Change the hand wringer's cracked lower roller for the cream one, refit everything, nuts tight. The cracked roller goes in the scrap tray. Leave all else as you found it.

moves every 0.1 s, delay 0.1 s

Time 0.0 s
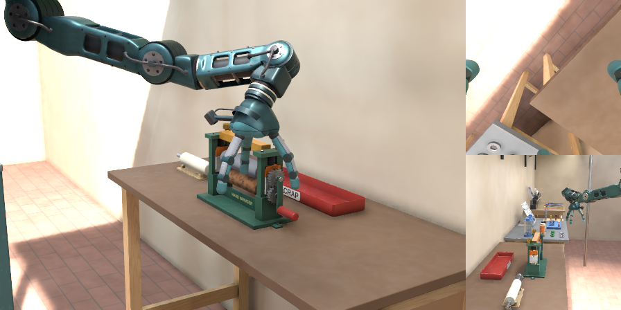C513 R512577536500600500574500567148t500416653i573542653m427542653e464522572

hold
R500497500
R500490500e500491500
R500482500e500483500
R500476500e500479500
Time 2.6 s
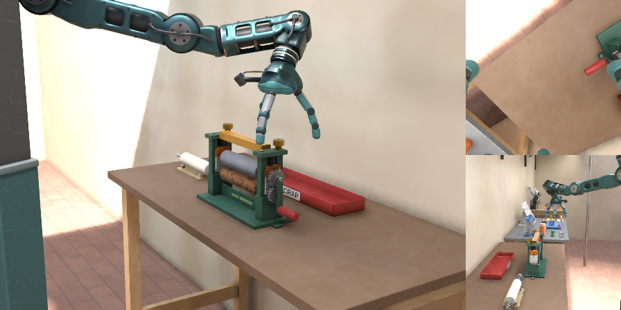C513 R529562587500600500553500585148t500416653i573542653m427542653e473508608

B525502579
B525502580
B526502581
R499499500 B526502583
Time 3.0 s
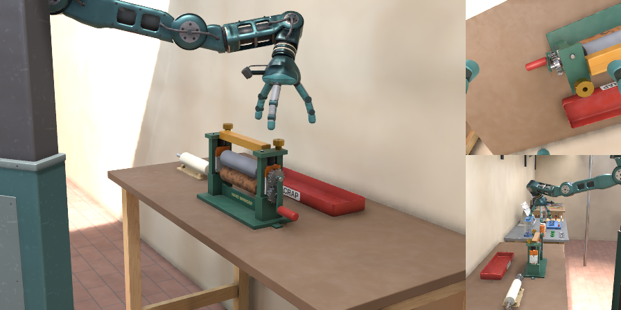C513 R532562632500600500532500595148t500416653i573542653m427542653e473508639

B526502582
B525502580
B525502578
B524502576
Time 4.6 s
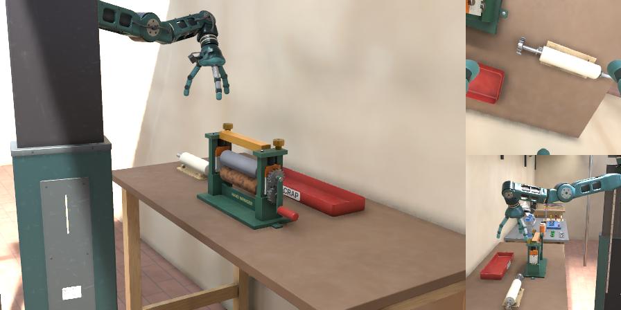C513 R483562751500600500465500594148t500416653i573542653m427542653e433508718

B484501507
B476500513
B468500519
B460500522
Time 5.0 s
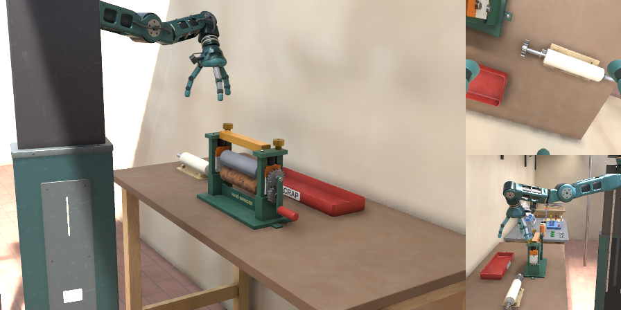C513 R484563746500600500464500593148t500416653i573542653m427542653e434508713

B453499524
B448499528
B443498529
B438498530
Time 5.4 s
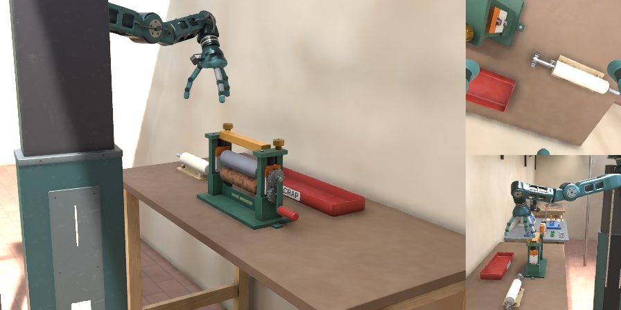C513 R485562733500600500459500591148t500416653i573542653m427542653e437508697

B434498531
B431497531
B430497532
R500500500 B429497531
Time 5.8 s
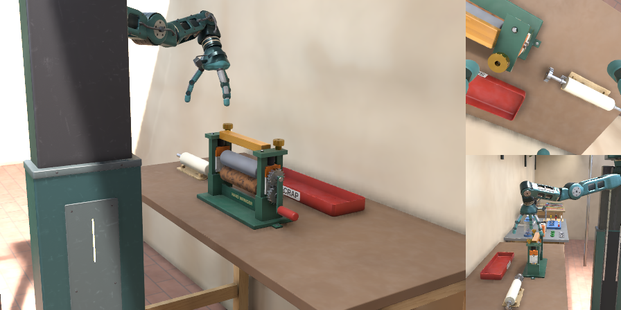C513 R487562715500600500451500587148t500416653i573542653m427542653e442508676

B429497530
B431497529
B433497526
B436498524
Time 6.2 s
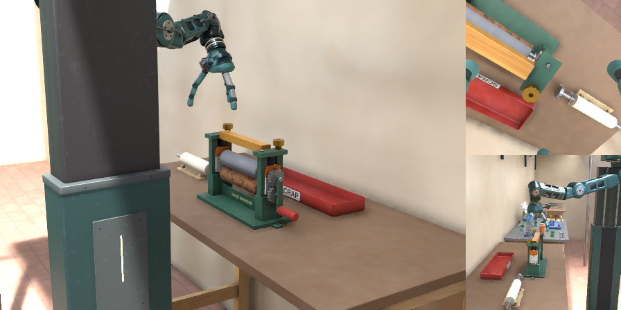C513 R491562696500600500443500582148t500416653i573542653m427542653e450508653

B440498523
B445498522
B451498519
R500500501 B458498515
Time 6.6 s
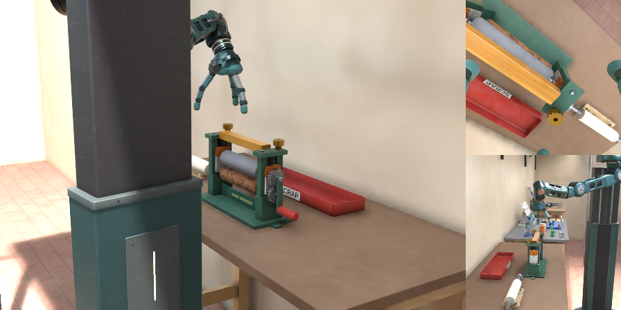C513 R497562680500600500437500577148t500416653i573542653m427542653e459508633

B465499512
B472499509
B480499506
B489499504
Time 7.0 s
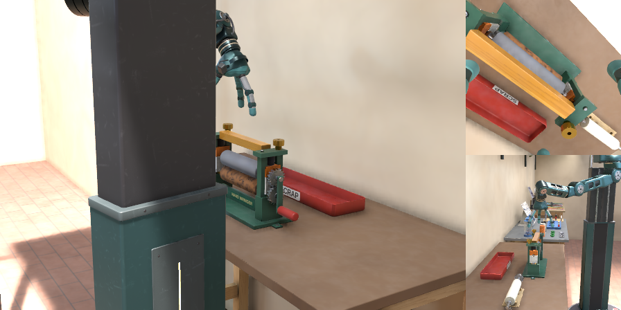C513 R502562670500600500433500575148t500416653i573542653m427542653e466507622

B496499500
B502499493
B506499482
B508499470
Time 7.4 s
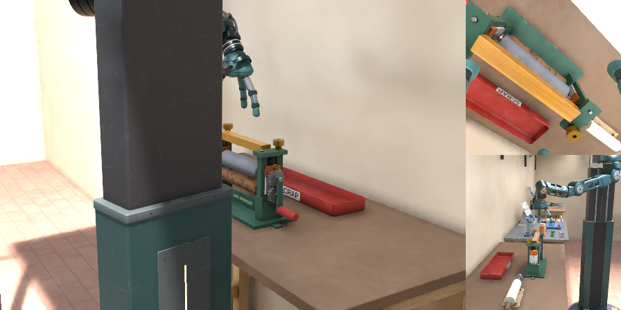C513 R504562668500600500434500575148t500416653i573542653m427542653e468507620

B510499459
R502500499 B513499449
B515498441
B517498434
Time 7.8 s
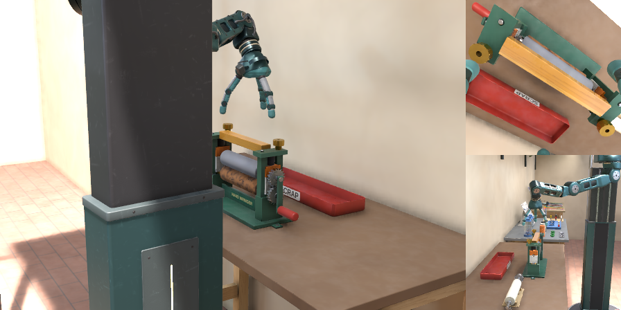C513 R519562663500600500444500583148t500416653i573542653m427542653e477507620

B518498430
R500500500 B519498428
B518498426
B518498427
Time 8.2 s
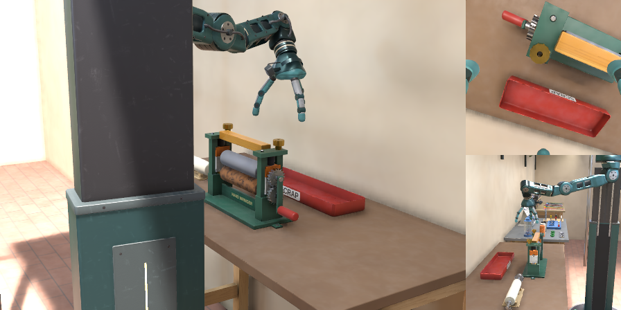C513 R542562652500600500463500593148t500416653i573542653m427542653e492508619

B517498430
B516498435
B514498442
B512498451
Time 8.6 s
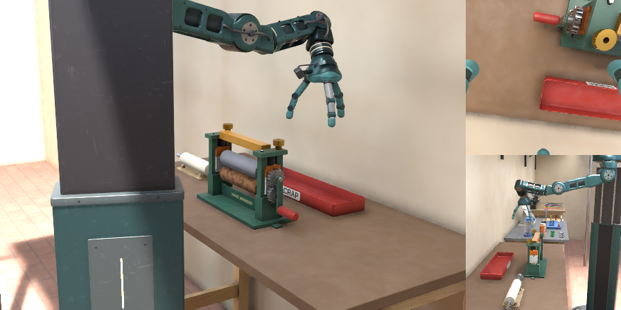C513 R562562636500600500484500599148t500416653i573542653m427542653e506508614

B509499461
R499500500 B506499472
B503499482
hold
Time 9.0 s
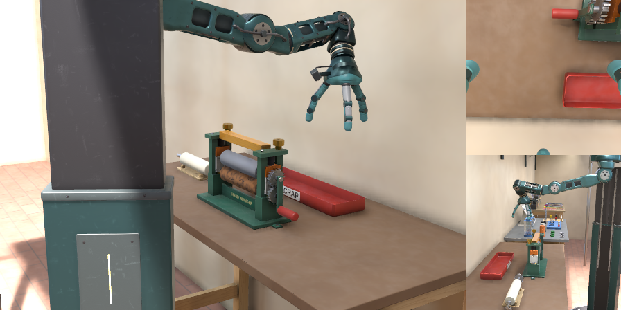C513 R572562625500600500496500600148t500416653i573542653m427542653e513508611

R499499501
hold
hold
hold
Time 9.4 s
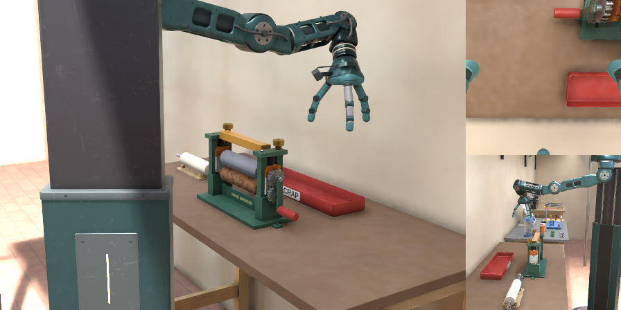C513 R572562624500600500497500600148t500416653i573542653m427542653e514508610

hold
hold
hold
hold
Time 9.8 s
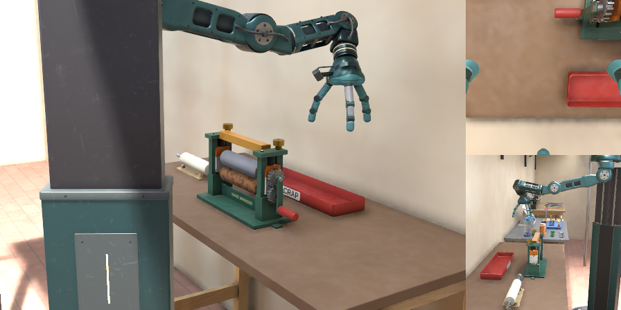C513 R572562624500600500497500600148t500416653i573542653m427542653e514508610

R494503513500495500500t500504500i496498500m504498500 B500500500
R488506526500488500500t500510500i492495500m508495500
R481508538500480500500t500512500i490494500m510494500
R475508544500473499500t500510500i491495500m509495500
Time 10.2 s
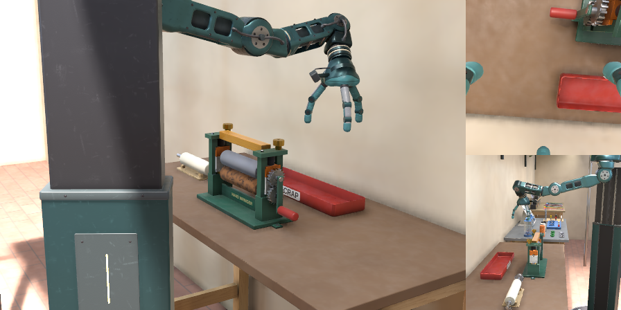C513 R569564631500600500485500599138t500422653i567539653m433539653e512510613

R469507545500469499500t500507500i491495500m509495500
R465505543500469500500t500505500i491495500m509495500
R463503540500472500500t500505500i491495500m509495500
R462502537500476500500t500506500i491495500m509495500
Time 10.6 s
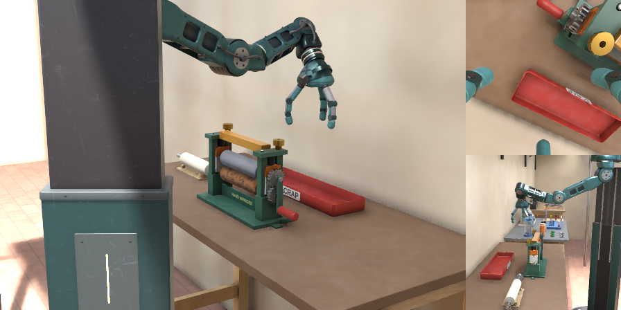C513 R555567651500600500443500582115t500432653i556532653m444532653e499523621

R461501537500479500500t500507500i491495500m509495500
R460500537500481500500t500508500i490494500m510494500
R459500537500483500500t500508500i490494500m510494500
R459500536500486500500t500508500i490494500m510494500
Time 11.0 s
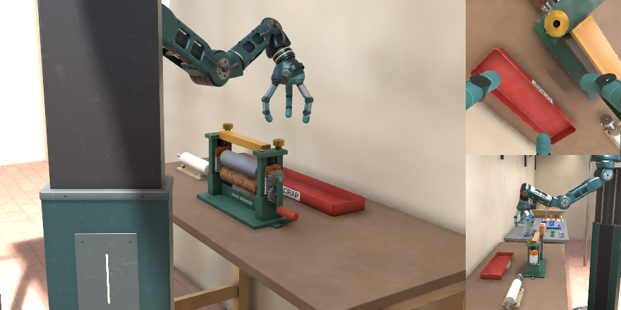C513 R538567667501600500421501561093t500441653i545526653m454526653e487530627

R458499535500488501500t500508500i490494500m510494500
R459499535501488501500t500508500i489494500m511494500
R459499536501489501500t500509500i489494500m511494500
R459500536500489500500t500512500i489494500m511494500
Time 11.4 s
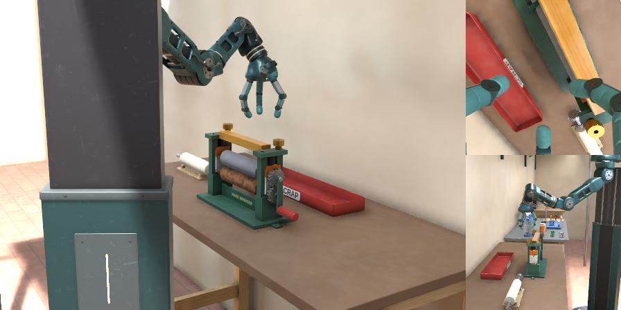C513 R520567682500600500410500544068t500450653i534519653m466520653e476531634

R459500535500489500500t500512500i495497500m505497500
R460501534500490501500t500513500i495497500m505497500
R467503527500491501500t500510499i498499499m502499499
R477504520501491500500t500512496i483490493m517490493
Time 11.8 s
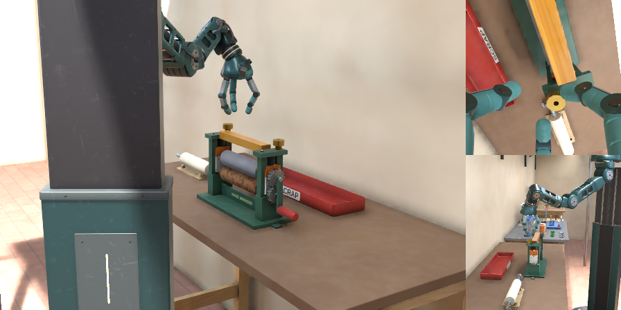C513 R503567697500600499405500530046t500465653i526515653m474515653e467526641

R488504510t500502500i499500500m501499500
Rt500505499i494496498m506496498
Rt500517494i483490491m517490491
Rt500501501i505503502m495503502
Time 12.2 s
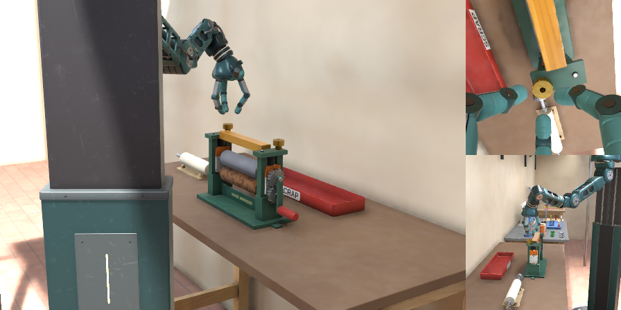C513 R498568701500600500403500524031t500472651i519511651m481511651e463524643

R500501500m491505503
R500506501500504500500
R500513502500510500500i507504502
R500518503500514500500
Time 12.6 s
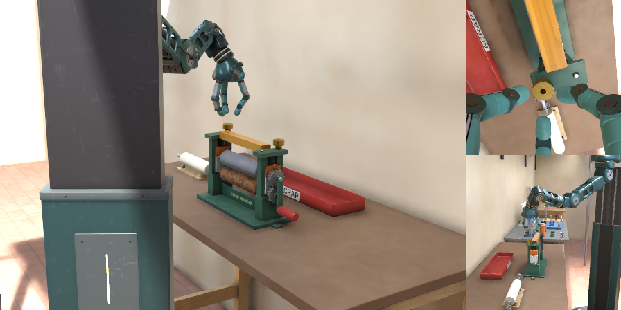C513 R498570701500600500404500528037t500473652i523513653m477513652e463524644

R500521502500515500500
R500519501500510500500
R500515500
R500508500
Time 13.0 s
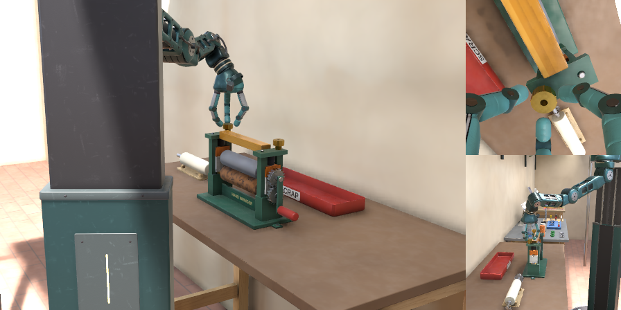C513 R498579702500600500410500544039t500472653i524514653m476514652e464517647

R500502500
hold
hold
Rt500503500i497498500m502499500
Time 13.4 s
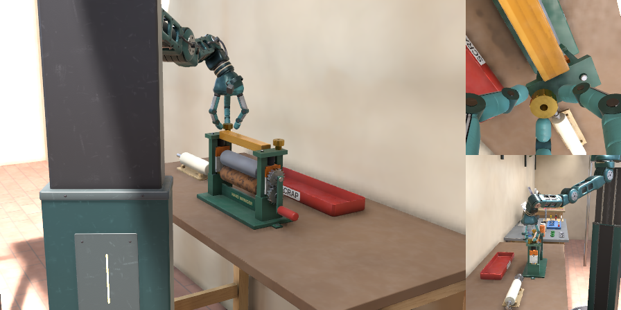C513 R498580702500600500410500544039t500472653i524514653m476514652e464517647

Rt500506500i495497500m504498500
hold
Rt500505500i495497500m504498500
Rt500505500i495497500m504498500
Rt500505500i499500500m504498500
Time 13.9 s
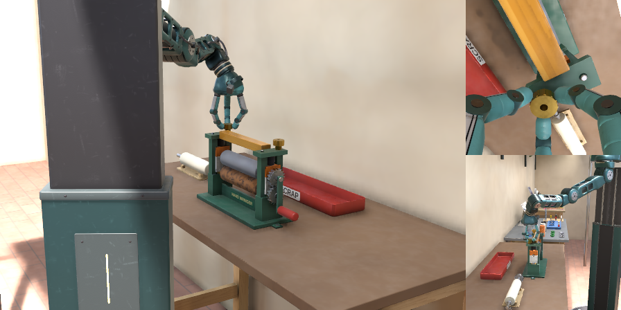C513 R498580702500600500410500544030t500478653i520512653m479512652e464517647

Rt500501499m504498500
Rt500500499i500500499m502499500
Rt500519491i475486486m521488488
Rt500533481i460477469m535480472
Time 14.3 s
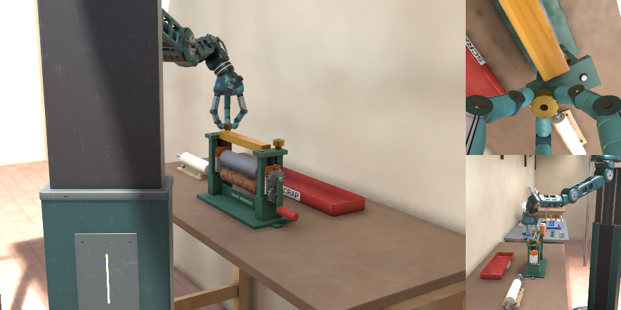C513 R498580702500600500410500544026t500479653i520511653m482510653e464517647

R500500500500498500500t500535478i459476465m538478467
R500500501500485500500t500535476i458476462m539477464
R499500501500471500500t500534477i459476463
R499499501501464500500t500536475i457475460m541476461
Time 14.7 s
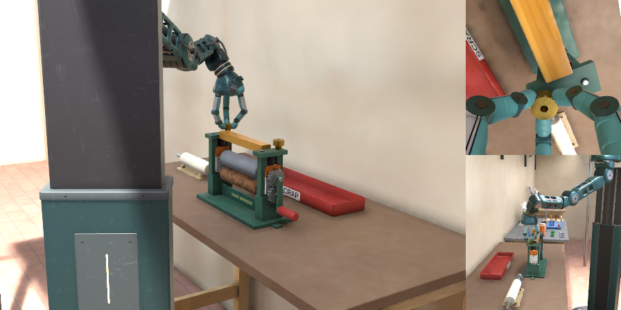C513 R498580702500600500405500530021t500482652i517510652m483510652e463521645

R499499501501462500500t500539470i455474453m544475454
R499500501500462500500t500542466i452472446m547473447
R499499501500462500500t500541468i453473449m546474450
R499499501501461500500t500540469i454473450
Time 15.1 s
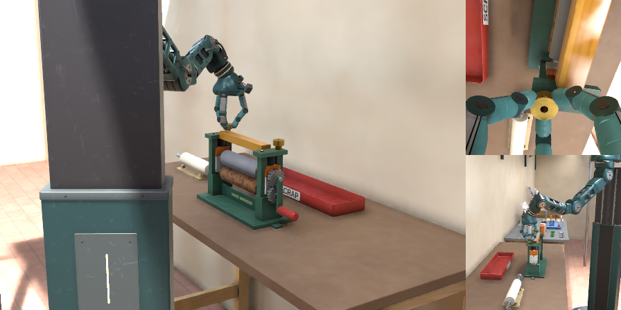C513 R499580702500600499403500475020t500483651i516509652m483510652e462535637

R499499500501462500500t500541467i453473447m547473447
R499499500500462500500t500538472i455474454m545474454
R499499500500464500500t500534477i459477463m541477462
R499499500501476500500t500533478m541477463
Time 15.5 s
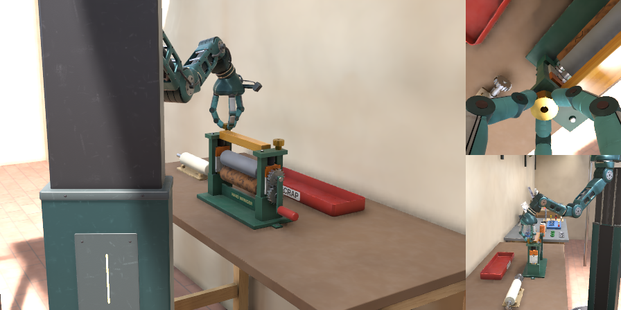C513 R499580702500600499432499426020t500483651i516509652m483510652e464541631

Rt500531480i461478467m538478467
hold
R499499500500500500500t500533478i459477464m540477463
Rt500537474i456475458m544475457
Rt500532479i460478466m539477465
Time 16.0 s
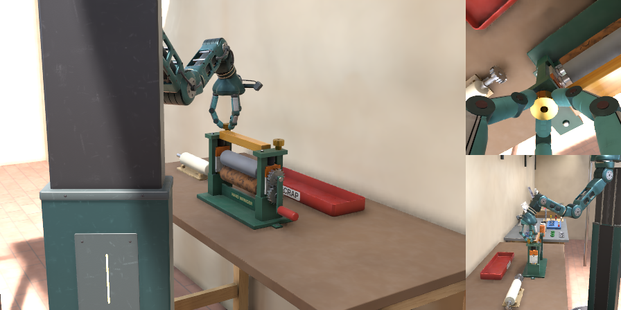C513 R499580702500600500444500417021t500483651i516510652m483510652e465543629

Rt500513494i482490491m518490491
Rt500499500i500500501m500500501
Rt500499500i501500500m499500500
Rt500499499i501501499m499501499
Rt500499499i501501499m499501499
Rt500496499i504502499m496502499
Rt500488500i510506499m490506500
